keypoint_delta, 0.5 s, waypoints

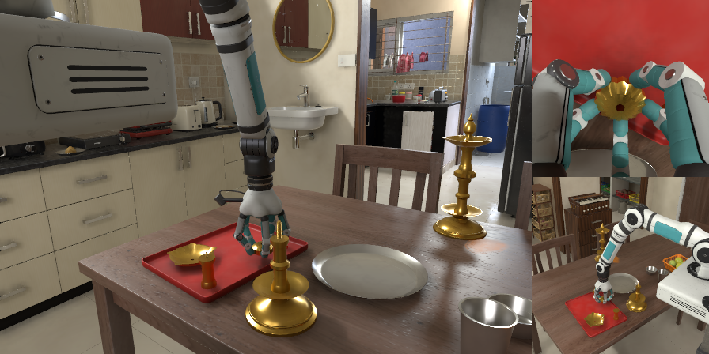R -20 390 843, 0 100 0, 88 0 48, 46, tips 0 -30 146, 28 -9 145, 18 25 146, -18 26 146, -29 -9 146. Base. Camera 430, -1 25 97, 100 3 0

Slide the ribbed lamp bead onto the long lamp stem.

R526392411536500486466500513t500508497i492503496m495492496r505490496l510503496
